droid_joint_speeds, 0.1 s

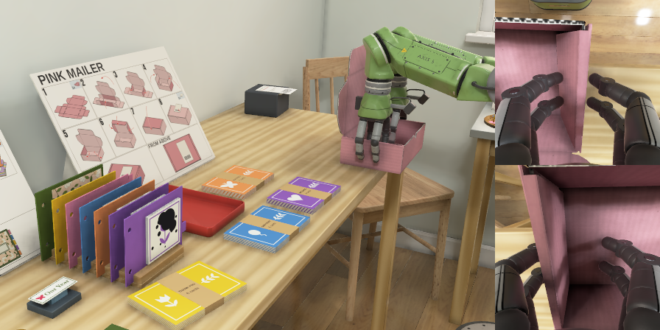R joints -15 -13 53 66 128 135 55, 465 -97 799, 0 -3 -100, 1 100 -3, 61, tips 19 -38 146, 18 39 147, -18 38 147, -18 -38 146. L joints -14 -23 73 52 46 -129 -30, 461 105 818, 0 1 -100, 1 100 1, 32, tips 18 22 146, 18 -26 146, -18 -27 146, -18 21 145. Torso joints 685. Base. Camera 125 1471 1278, 41 -84 -34, -89 -45 2

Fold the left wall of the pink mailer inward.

[-0.01, 0.01, 0.00, -0.01, 0.00, 0.00, 0.01, 0.62, 0.000, 0.000, 0.000, 0.000, 0.000, 0.000, 0.000, 0.000, 0.000, 0.000, 0.000, 0.000, 0.01, -0.02, -0.07, 0.03, -0.05, 0.09, -0.07, 0.98, 0.000, -0.084, -0.030, 0.000, 0.119, -0.044, 0.000, 0.117, -0.037, 0.000, -0.112, -0.050, 0.000, 0.000, 0.000, 0.00]
